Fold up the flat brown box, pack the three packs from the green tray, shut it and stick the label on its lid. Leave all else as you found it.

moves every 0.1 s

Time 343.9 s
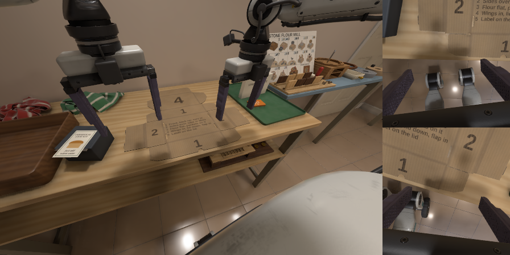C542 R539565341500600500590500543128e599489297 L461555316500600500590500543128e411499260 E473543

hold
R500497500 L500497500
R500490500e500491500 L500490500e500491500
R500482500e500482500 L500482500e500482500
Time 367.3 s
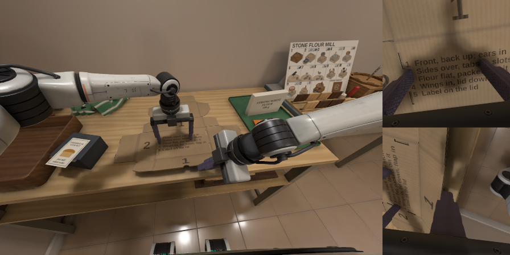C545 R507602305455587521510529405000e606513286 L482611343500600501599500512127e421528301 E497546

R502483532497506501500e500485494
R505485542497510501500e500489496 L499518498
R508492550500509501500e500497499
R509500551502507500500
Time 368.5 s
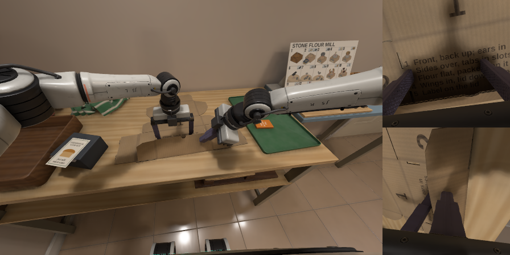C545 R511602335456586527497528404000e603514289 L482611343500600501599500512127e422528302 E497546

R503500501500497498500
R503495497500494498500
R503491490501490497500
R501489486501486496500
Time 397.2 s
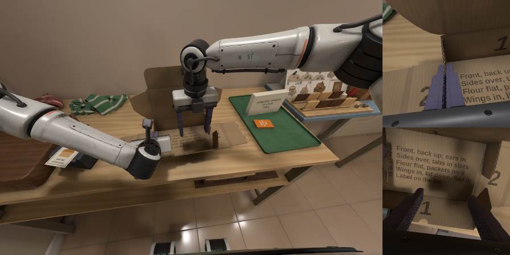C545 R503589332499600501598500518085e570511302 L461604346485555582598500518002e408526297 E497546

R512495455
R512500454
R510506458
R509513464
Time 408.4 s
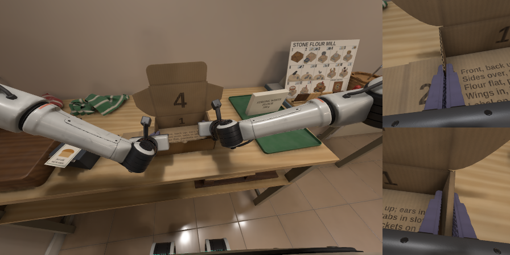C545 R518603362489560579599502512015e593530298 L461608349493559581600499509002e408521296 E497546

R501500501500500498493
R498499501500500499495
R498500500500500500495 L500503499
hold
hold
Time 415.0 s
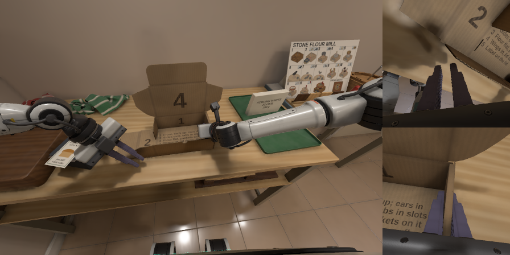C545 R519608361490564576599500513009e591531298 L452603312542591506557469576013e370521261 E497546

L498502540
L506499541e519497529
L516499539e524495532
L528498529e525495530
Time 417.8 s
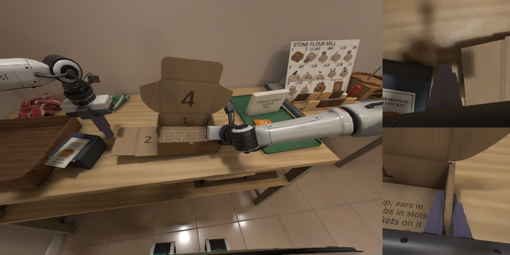C545 R522608357481563575598515512009e602533292 L417600338500600500599500513000e380516275 E497546

L502521500
R500500501 L506510501
L510503501
L512497502
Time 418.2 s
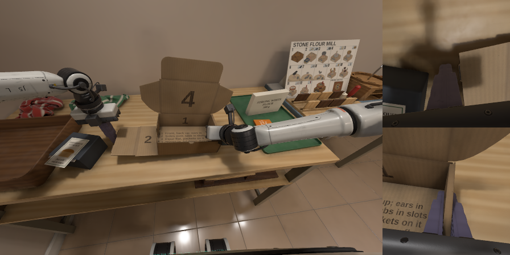C545 R522608357481563575598515512009e602533292 L419606338500600500599500513000e382518277 E497546

L512493502
L511486502
L512482502
L510487501e504491501
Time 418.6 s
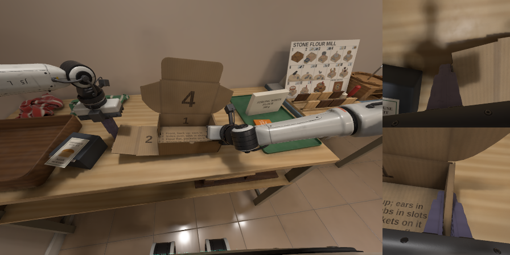C545 R523608357482563575598514512009e602533292 L424601339499600500599501514000e384516278 E497546

L506495500
hold
hold
R496500500501500500500 L509492501501501492540
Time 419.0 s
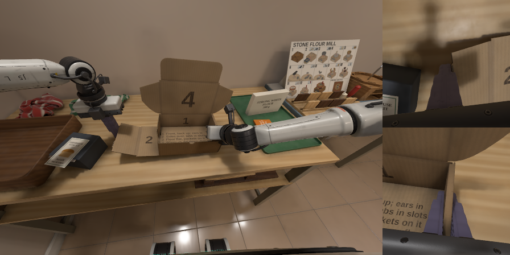C545 R523608357482564575598514512009e602533292 L424599339500600500599500514000e384514278 E497546

R496500500502500497500 L515483502503501484540
R496500500502500495500 L516482503503500478540
R497501500502500494500 L517486503504500476540
R497500500502500495500 L518491503506499475540
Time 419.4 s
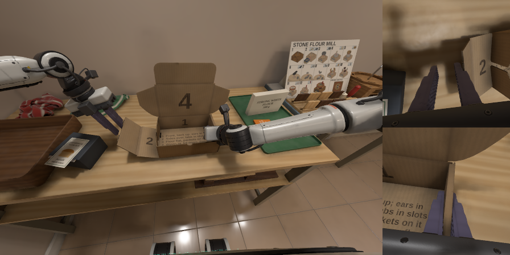C545 R522608357487564576599505512009e598532295 L431592340529596504595471513040e377519271 E497546

R498500500502500495500 L518495503508498476526
L518499503509497476500
L520502503511496476500
R499500500501500500500 L522505503511494478500e487518476
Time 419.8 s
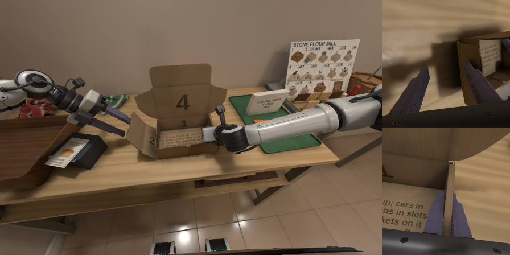C545 R522608357490564576599500512009e596531296 L439592341561577517577437510066e369529261 E497546

L524508504511492481500
L526512505511490485500
L527513505510489490500
L523500503509489496500
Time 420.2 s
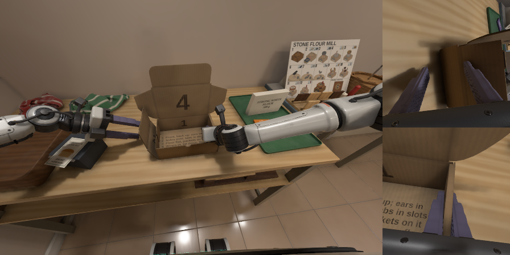C545 R522607357490564576599500513009e595531296 L451596343573557538558419508066e366535255 E497546

L517486502507490502500
L513483503506492505500
L511490503504494506500
L510494502502496507500
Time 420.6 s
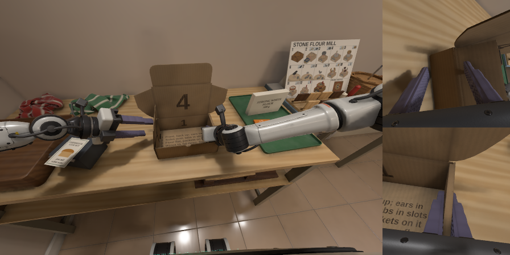C545 R522607357490564577599501513009e596532296 L457591343564556552562422508065e366527256 E497546

R500501500 L510494501502497507500
L512495501502496508500
L518498502503495513500
L522499505504494516500
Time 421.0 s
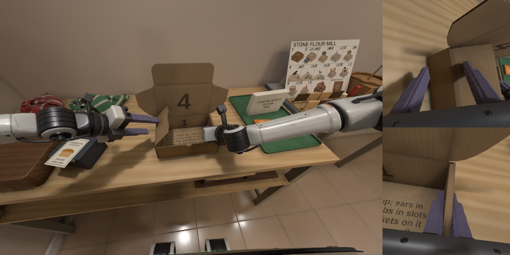C545 R522607357490564576599501513009e596532296 L462589344552563558572431509065e370522262 E497546

L516499505504495511500e514506525
Le504505509
L500501501500499501500
hold
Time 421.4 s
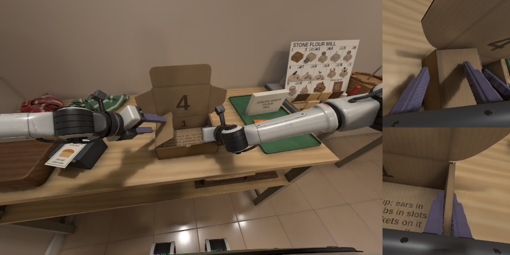C545 R522608357491564576599500512009e595532296 L466589345543565562578438510066e374523268 E497546

hold
L502502503500500504484
L504504504501499510500
L506506505502497517500
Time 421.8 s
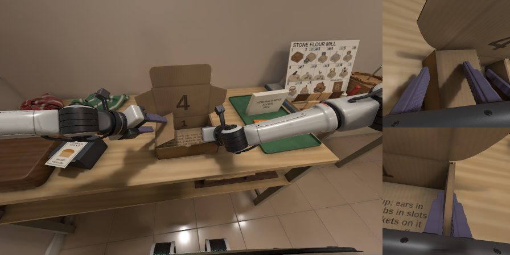C545 R522608357491564576599500512009e595532296 L467589345539567563582444510054e376522272 E497546

L505508505503496522500
L505508504504497524500
L503511503504498525500
L500515503506498525500
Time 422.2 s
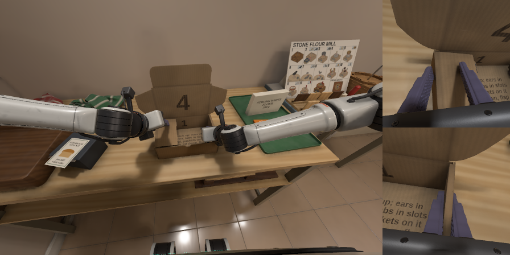C545 R522608357491564576599500511009e595532296 L469592347510572569596475512050e393517287 E497546

L498518504507498523500e547499529
L495519506508499517500
L493520507508500511500
L491520505506500505500
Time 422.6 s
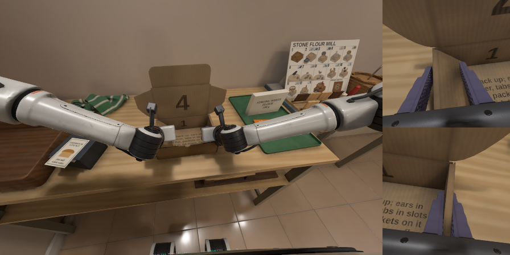C545 R522608357491564576599500512009e595532296 L467600349491562578599499512050e409519296 E497546

L490516504
L492509502
hold
hold
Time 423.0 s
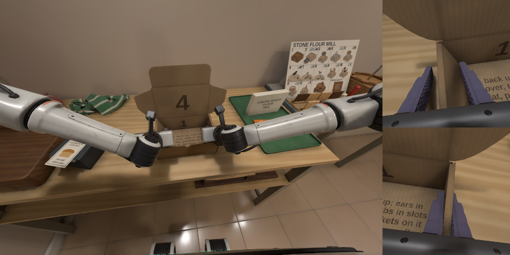C545 R522608357490564576599500512009e595532296 L464604350490560579599500512050e408522296 E497546

L500501500
L500501500500500500460
L499500501500500500460
L498499501500499501460
L497498501
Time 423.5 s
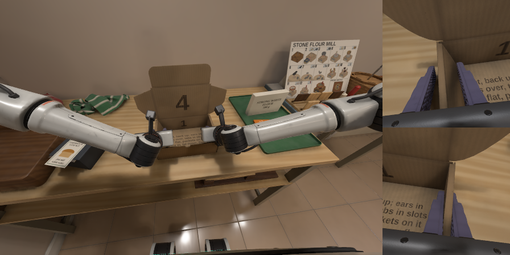C545 R521608357490564576599500512009e595532296 L465604350490560579599500512030e408522296 E497546

L497498502500500500460
L494498502
L495499502
L498499501
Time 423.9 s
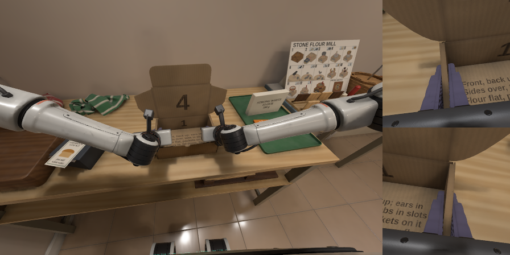C545 R522608357491564576599500512009e595532296 L463603350491560579599499512009e406522295 E497546

hold
hold
hold
L499504501500499500507
L499513501
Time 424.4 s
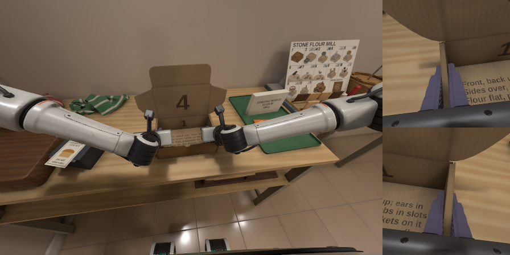C545 R522608357491564576599500511009e595532297 L463604351491560579599500512009e407522295 E497546

L499519500
L498524500
L498518500
L498517500
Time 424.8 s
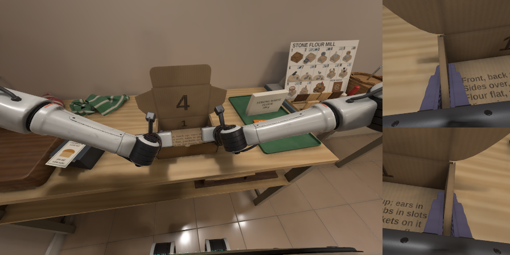C545 R522608357491564576599500511009e595532297 L464608351491563577599500511010e407524296 E497546

L497516501
L497517501
L497518502
hold
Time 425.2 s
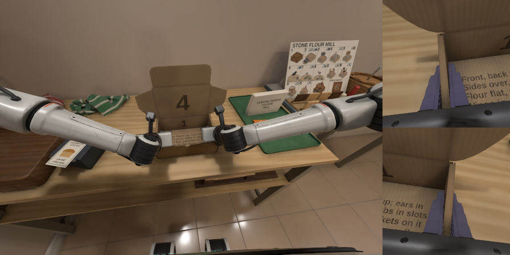C545 R522608357491564576599500511009e594532297 L464608351491564576599500511010e407524296 E497546

L497518502
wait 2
R498495504504499501540 L497512503505499501530
R498491506506499501540 L498507503
R498491507506499501540 L498501504
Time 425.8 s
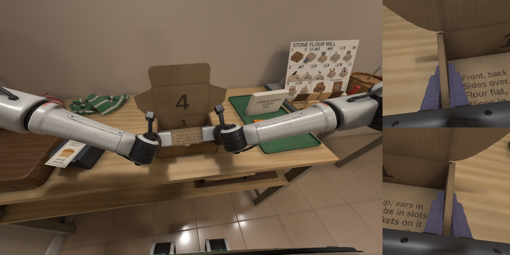C545 R522606358491563577599499512009e595531297 L463608350491564576599499512012e407524296 E497546

R499493505504500501540 L499497505506500501500
R500489499500500501540 L500494505
R501481493497500501522 L500492503504500501500
R503468489494501500500 L501494502
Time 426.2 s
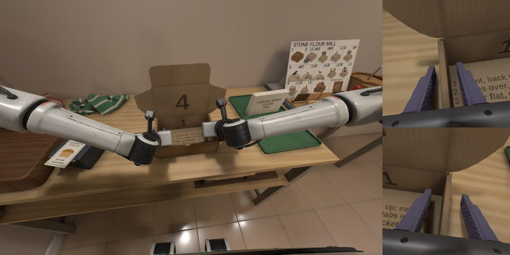C545 R522599356491564576599500511056e596528295 L463605351491561579599500512039e407523295 E497546

R506460487490503500500 L501495500
R513461487487509504500 L501490497499500500500
R519469488485515508500e512474486 L501480493496500499500
R523477490485519509500 L500467489493499498500
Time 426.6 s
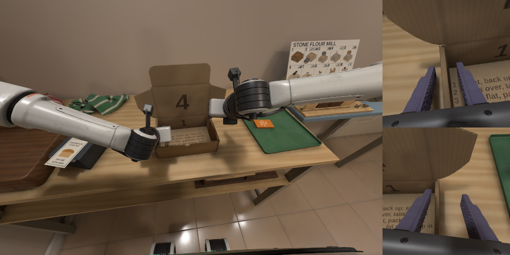C545 R528583351496577564599510494056e601515290 L464599349491564576599500512039e405519294 E497546

R524481492486520509500 L499460486490497497500
R523484493487520510500 L492462485488491493500
R523485493487520510500 L484468484488485489500
R523484493487520510500 L480476484489482487500
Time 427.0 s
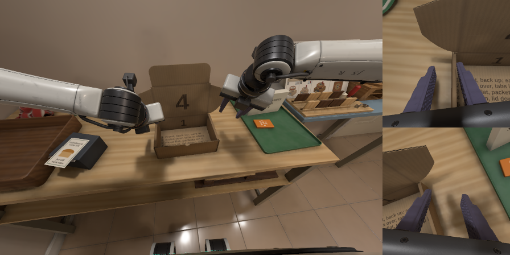C545 R539576347500588547590520462056e606512285 L459583342489577563595491528039e397508286 E497546

R522484492487521510500 L480482486490480487500
R522484492487521509500 L479484488490479487500
R522484493487520509500 L479484487490480487500e484495483
R522483493487520510500 L480484487490480487500
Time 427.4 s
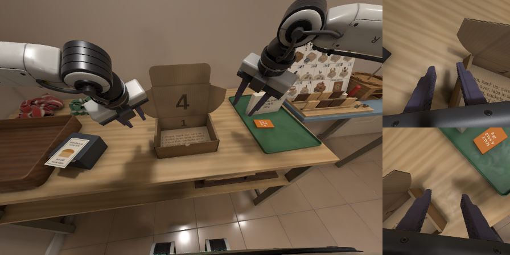C545 R548568344498596529570522432056e610511281 L450575336489588546579480558039e389506279 E497546

R522483493487520510500 L481484487490480487500
R520485493488518508500 L480484487490480488500
R516487494490515507500 L480484487490480488500
R510491496493510505500 L481483487490480487500
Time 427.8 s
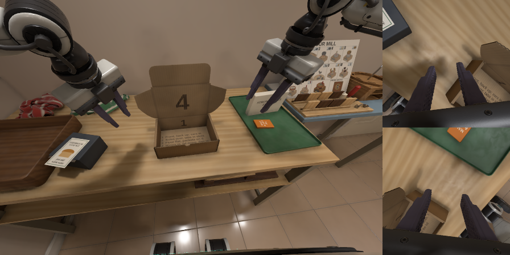C545 R556562341490598514547517413056e613511278 L441568331495596529553478582039e382506272 E497546

R506495498496506503500 L482483487490480487500
L483485488491481489500
L486486490493484491500
L491491494495489493500
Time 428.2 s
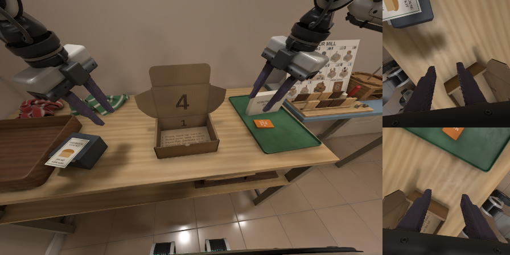C545 R557561340489599513544516412056e614511277 L434561326506598517526482595039e376508265 E497546

L495495497497494496500
hold
L499500499
hold
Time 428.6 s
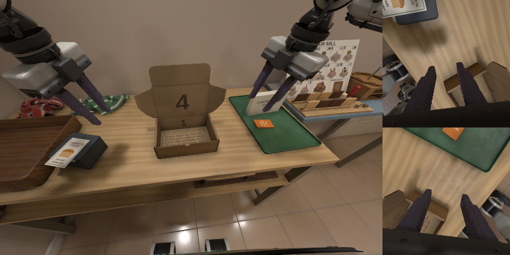C545 R557561340489599513544516412056e614511277 L433560325507599515522484596039e375508264 E497546

L500500500
hold
hold
R501499499
hold
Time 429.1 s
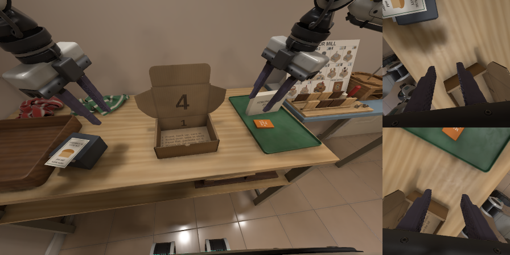C545 R557561340489599513544516412056e614511277 L433560325507599515522484596039e375508264 E497546

hold
hold
B504500500
B515500500
B525500500
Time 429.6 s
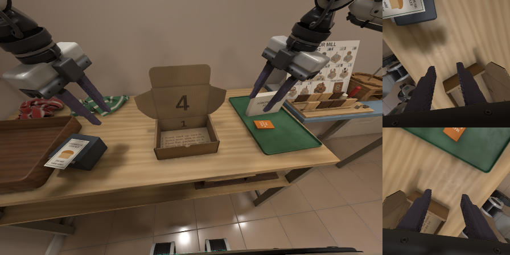C545 R557561340489599513544517412056e614511278 L433560326507599515523483596039e375508265 E497546

R500502502 B526500500
L500501501 B516500500
hold
hold
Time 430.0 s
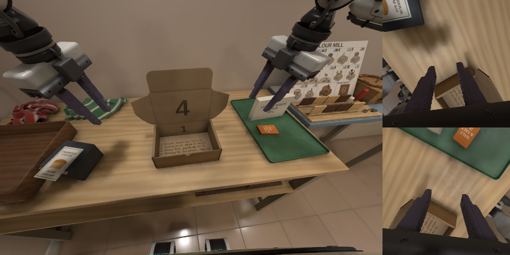C545 R557561340489599512544516412056e614511277 L433561325507599515523484596039e375508264 E497546

hold
hold
hold
hold
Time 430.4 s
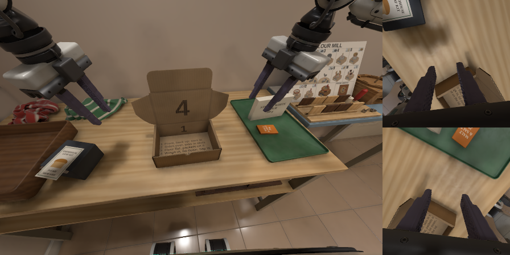C545 R557561340489599513544516412056e614511277 L433560326507599515523484596039e375508264 E497546

R507501507500502498500
R516503517500504495500
R525505526499506491500
R532506533499507489500
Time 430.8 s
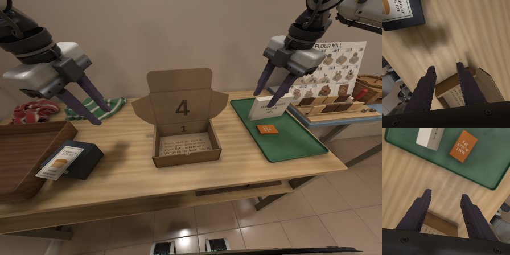C545 R566562348500599512539511409056e611510280 L433560326507599515523484596039e375508264 E497546

R535508537499508489500
R536509537500508488500
R536510537500508488500
R535512537500508489500
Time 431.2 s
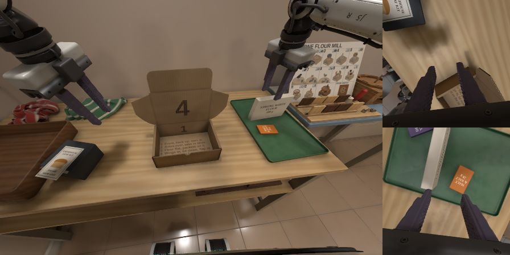C545 R582566364517598508528503404056e601510289 L433560326507599515523484596039e375508264 E497546

R534513536500507490500
R531512532501506491500
R523508524501504493500
R515505516501502495500
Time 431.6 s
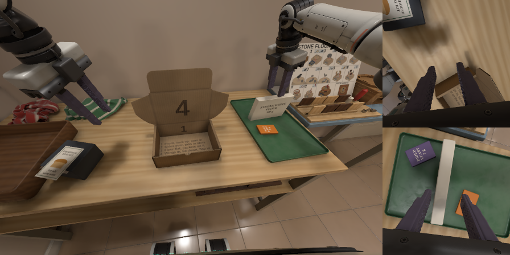C545 R594571376528596506521500402056e587514297 L433560325507599515523484596039e375508264 E497546

R507502508501501497500
hold
R500500501
hold
R500501501
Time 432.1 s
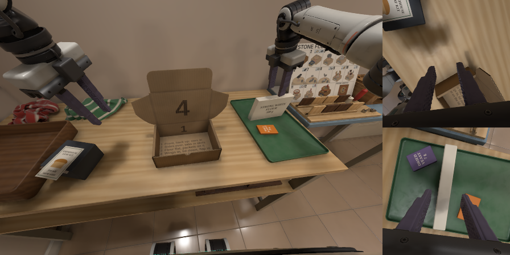C545 R595571377530595506520500402056e585515299 L433560326507599515523484596039e375508264 E497546

R502507502
R504514503
R506519503
R507521502
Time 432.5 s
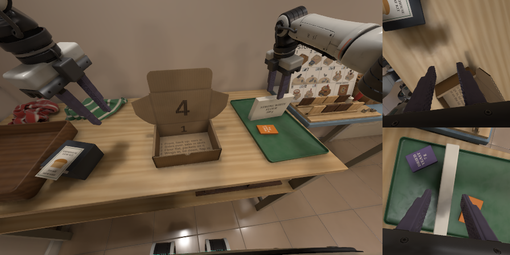C545 R597577378530595506520500402056e585518299 L433561325507599515523484596039e375508264 E497546

R507521502
R506520502
R505516502
R504512501
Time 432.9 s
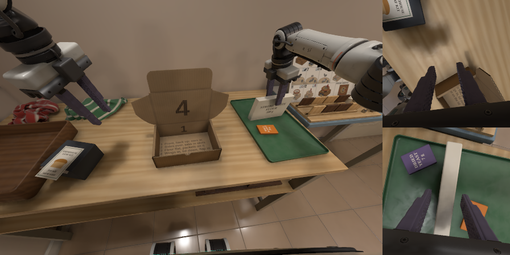C545 R599585379530595506520500402056e586522300 L433561325507599515523484596039e375508264 E497546

R502506500
R501502500
R500500500
hold
hold
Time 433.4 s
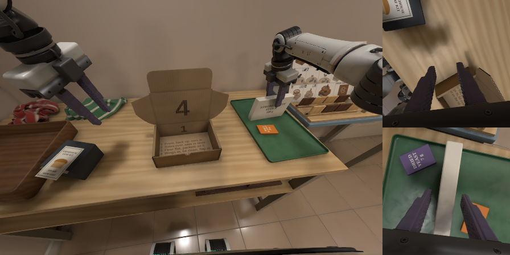C545 R600587379530595506520500402056e586523300 L433560326507599515523484596039e375508264 E497546

hold
R500500500500500500496
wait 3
R500500500500500500496
R500500500500500500496
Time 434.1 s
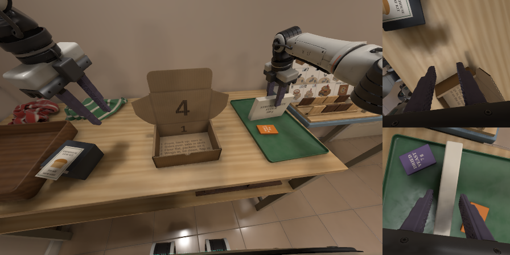C545 R600587379530595506520500402050e586523300 L433561326507599515523484596039e375508264 E497546

R500500500500500500496
R500500500500500500496
R500500500500500500496
R500500500500500500496
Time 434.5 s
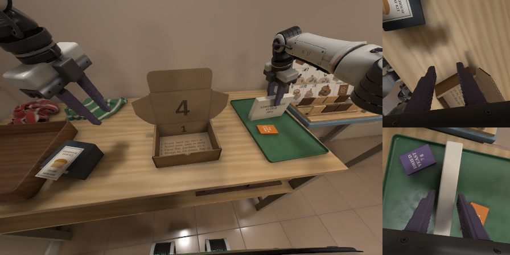C545 R600587379530595506520500402042e586523300 L433561326507599515523484596039e375508264 E497546

R500500500500500500496
R500500500500500500496
R500500500500500500496
R500500500500500500496
